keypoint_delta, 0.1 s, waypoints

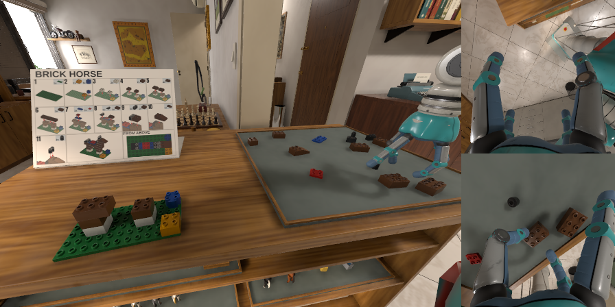R 416 207 335, 0 100 1, 10 2 -99, 42, tips 0 -28 123, 97 0 108, 0 28 123, -95 0 110. L -399 -208 -93, 1 100 0, 82 0 58, 126, tips 0 73 123, 73 0 123, 0 -73 123, -73 0 123. Base. Head -35 28. Camera 1100, 0 46 89, 100 0 0

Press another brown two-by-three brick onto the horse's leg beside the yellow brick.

R500513500499501504500501495i501500499m500500499r497500497 L500500501499501500499500500 B500500500 E505500
